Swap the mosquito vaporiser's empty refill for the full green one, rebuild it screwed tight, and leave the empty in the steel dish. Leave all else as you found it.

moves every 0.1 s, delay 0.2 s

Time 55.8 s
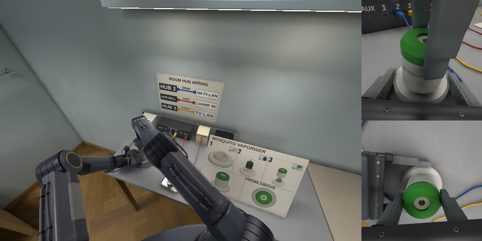C540 R447675378500600500576500565059e484589314 L449688379578537550554499416086e403601305

R501499499500497500500
R502499499500485500500
R502499499500469500500
R502499499500456500500
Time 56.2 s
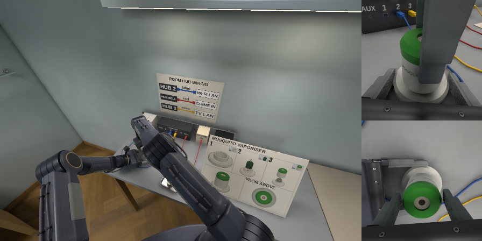C540 R447675378500600500575500566068e485589314 L449688379578537550554499416086e403601305

R501500499500447500500
R501499499500444500500
R501499499500444500500
R501499499500443500500
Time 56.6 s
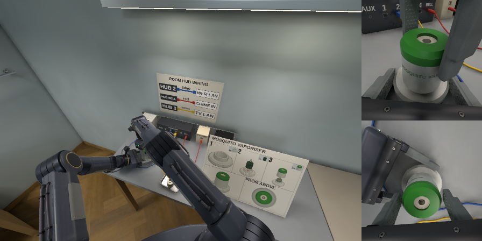C540 R447676378500600500519500598068e487588316 L449688379578537550554499416086e403601305

R502499499500444500500
R501499499500444500500
R501499499500444500500
R501499499499443500500
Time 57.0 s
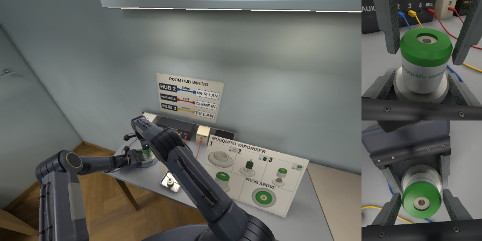C540 R447675378500600500440500580068e490587319 L449688379578537550554499416086e403601305

R501499499499444500500
R502499499500443500500
R501499499500443501500e505502505
R501499499500443500500
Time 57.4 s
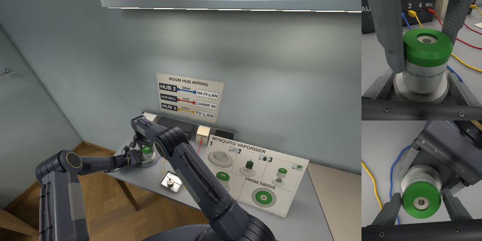C540 R447676378500600500400500510068e494586321 L449688379578537550554499416086e403601305

R501500499500444500500
R502499499500444500500
R502499499500443500500
R501499499500443500500
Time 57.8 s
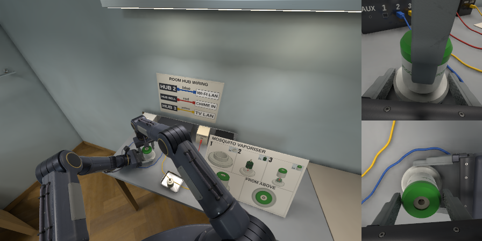C540 R447675378500600500426500433068e496587324 L449688379578537550554499416086e403601305

R501499499500444500500
R501499499500444500500
R501499499500444500500
R501499499500444500500
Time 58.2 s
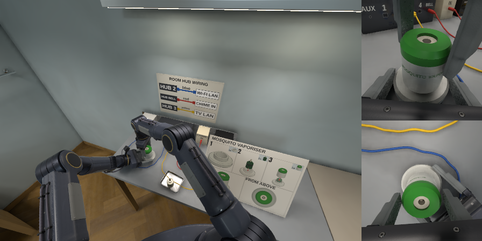C540 R447675378500600500500500400068e499587326 L449688379578537550554499416086e403601305

R501499499500443500500
R501499499500443501500
R501499499500444501500
R502499499500443500500
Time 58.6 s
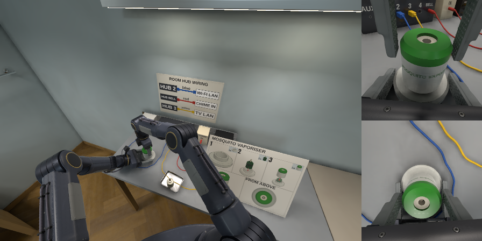C540 R447675377500600500580500440068e502589328 L449688379578537550554499416086e403601305

R501499499500443500500
R501499499500443500500
R501500499500445500500
R501500499500451500500
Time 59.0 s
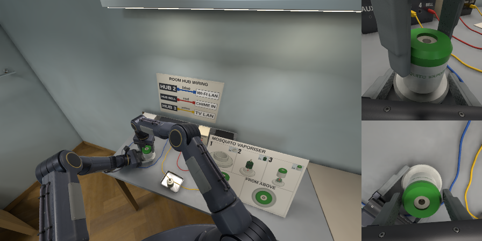C540 R447675378500600500600500508068e505590331 L449688379578537550554499416086e403601305

R501499499500460501500
R501499499500477501500
hold
hold
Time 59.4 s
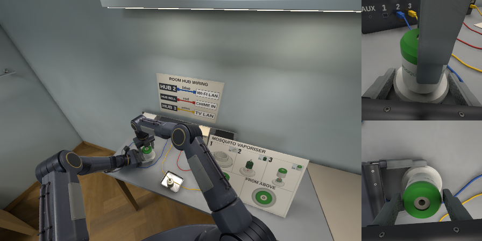C540 R447675378500600500574500567068e506591332 L449688379578537550554499416086e402601305

R501499499500501500460
R501499499500500500460
R501499499500500500460
hold
R501499499500500500460
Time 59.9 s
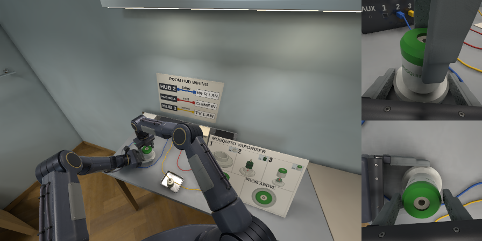C540 R447675378500600500572500569064e506592332 L449688379578537550554499416086e402601305

R501499499500500500490
R501499499500500500490
R501499499500500500490
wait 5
R501499499500516500500
R501499499501532500500 L501499499501499500500
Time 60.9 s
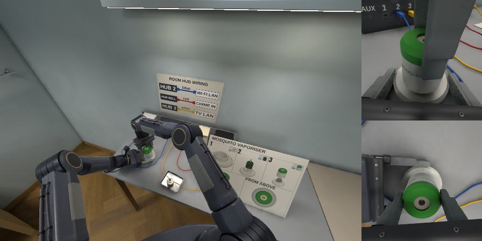C540 R447675378500600500572500569059e506592332 L449688379578537550554499416086e402601305

R501499499501545500500
R501499498500552500500 L501498499500499501500
R501499499500557500500 L501499499500499501500
R501499499500556500500
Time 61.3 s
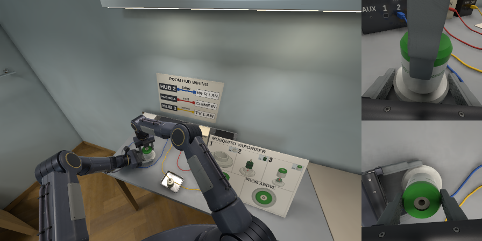C540 R447676378500600500599500516059e505590331 L449688379578537551555500416086e402601305

R501499499500556500500 L501498499500499500500
R501499499500557500500
R501499499500555500500 L501498499501499500500
R501499499500557500500
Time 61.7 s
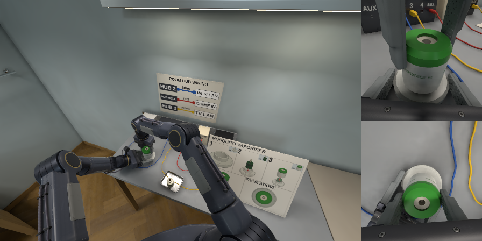C540 R447676378500600500585500447059e502589329 L449688379577538552556499417086e402600305

R501499499500556500500
R501499499500556500500 L501499499500499500500
R501500499500558500500 L501499499
R500499499500557500500
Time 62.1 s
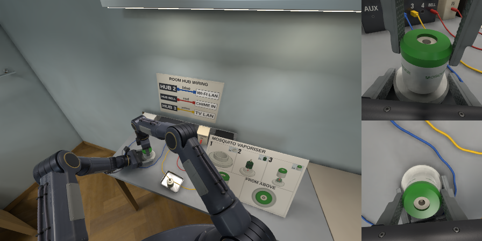C540 R447676378500600500518500402059e499587326 L449688379576537552557500418086e402600304

R500499499500556500500 L501498499501499500500
R501499499500556500500
R501499499500557500500
R501499499500556500500 L501499499501499501500
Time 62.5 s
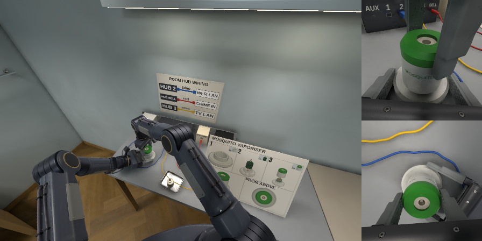C540 R447676377500600500439500421059e496587324 L448688379576537554558499419086e401600304

R501500499500556500500
R501499499500556500500
R501499500500557500500 L501498499500499500500
R501499500500556500500
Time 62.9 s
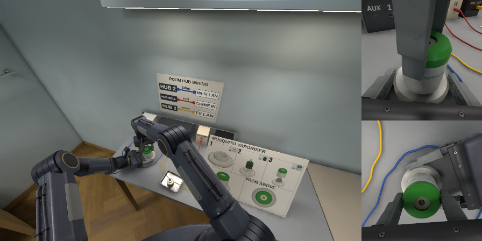C540 R447676377500600500400500492059e493587321 L448688379575537555559500419086e401600304

R501499499501556500500 L501499499501499500500
R501499499501557500500
R501499499500557500500
R501499500500556500500 L501498499500499500500
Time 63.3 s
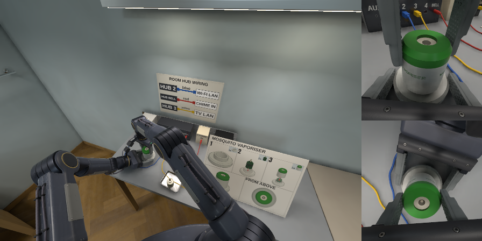C540 R447676377500600500426500568059e490587319 L449688379574537556560500420086e401600304

R501499499500556500500e490505493
R501499499501556500500
R501499499501556500500 L501499499501499500500
R502500499500556500500
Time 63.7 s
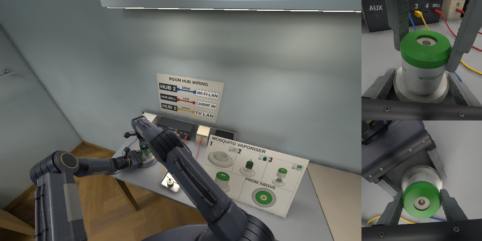C540 R447676377500600500500500600059e487588316 L449688379574537556561499421086e401600303

R501499499500550500500 L501499499
R501499499500540500500 L501498499500499501500
R501499499500524500500
L500498501501497500500
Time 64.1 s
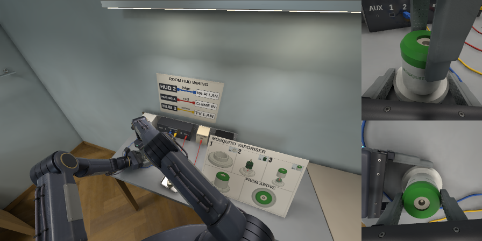C540 R447676377500600500567500574059e484589314 L449688379574537556561499420086e401600304

R501499499500503500500 L500498501
hold
L500499500500498500520
hold
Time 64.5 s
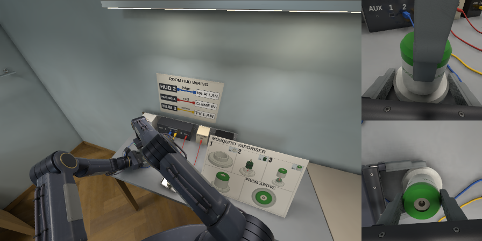C540 R447676378500600500577499564058e484590314 L449688379573537557561500421086e400600303

hold
hold
L501499499500499500500
L501499499
R501497499 L500498498
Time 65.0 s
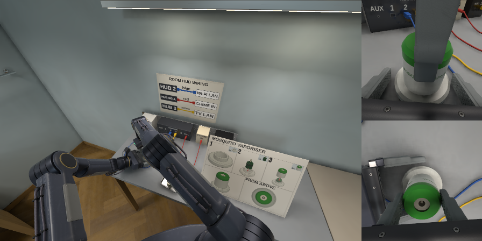C540 R447676378500600500578500563058e484590314 L449688379573537558562500422106e400600303

R501489499 L494494494
R502477499 L487489489
R508463499500497500500 L480482483500500501500
R515455499500494500500 L476477479499501502500
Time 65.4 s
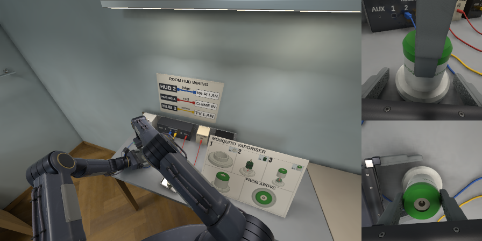C540 R447673377500600500578500563058e485587313 L446686377572537558563500422106e399597301

R527454501500490500500 L475473479496502506500
R537458504500486500500 L476471480494503509500
R545465507500484500500 L480470483492503512500
R550472511500483500500 L483471486491504513500
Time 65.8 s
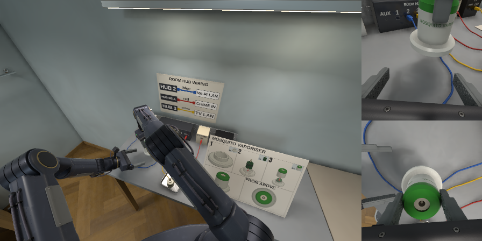C540 R457655378500600500568500573058e491574311 L435675368570546554561501421106e397582294

R553478513500483500500 L485472488490504513500
R554481514500483500500 L485474489490504513500
R554482514500482500500 L489479491493504510500
R554481514500482500500 L493485494495503507500
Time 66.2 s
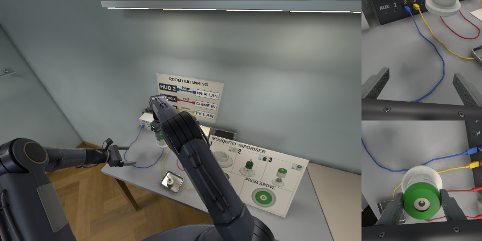C540 R478645384500600500547500588058e504564313 L427664363563565543556500417106e406566289

R555482513500482500500 L496493496
R554483511500483500500
R556484509500482500500
R555486506500482500500
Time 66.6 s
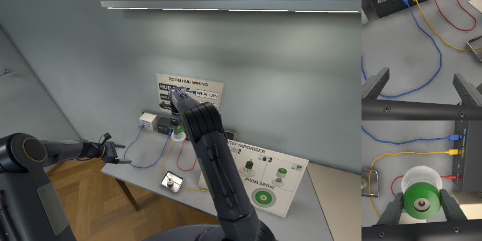C540 R501638390500600500523500597058e517558316 L425660361560571538554500416106e410562288

R557488503500483500500
R557489501500483500500
R557490498500483500500
R557492495500483500500
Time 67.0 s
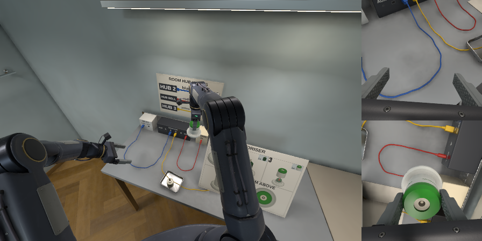C540 R525634392500600500497500600058e531554316 L425660361560570538554500416106e409562288

R558494492500484500500
R558495490500484500500e525496495
R557496488501484499500
R556498486501484499500
